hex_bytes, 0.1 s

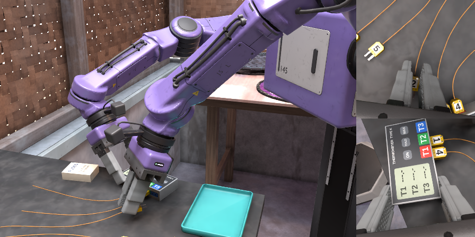R -108 416 745, 49 79 -36, -59 0 -80, 64. L -95 402 595, -38 91 -18, -42 0 91, 15. Camera 437, 0 36 93, 100 0 0

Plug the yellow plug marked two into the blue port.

8008008008008008007287D881D7E985580073FFF8
